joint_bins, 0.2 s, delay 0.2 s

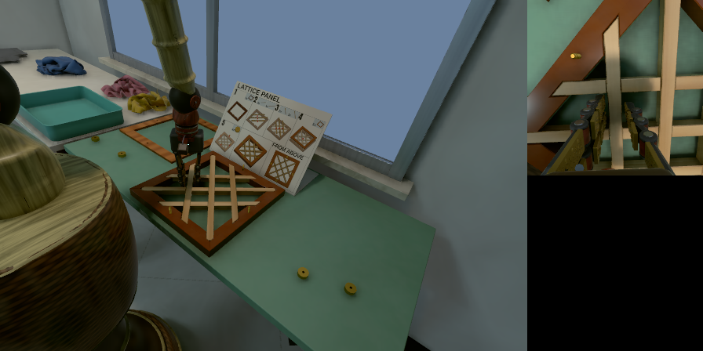R joints 5 13 44 109 -2 13 -42, 432 -33 32, 0 -1 -100, 63 -78 1, 28. Torso joints 249. Base. Camera -67 -546 567, 73 37 -57, 52 -85 12

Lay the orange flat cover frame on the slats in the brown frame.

120 125 122 128 129 140 162 132 128 128 128 128
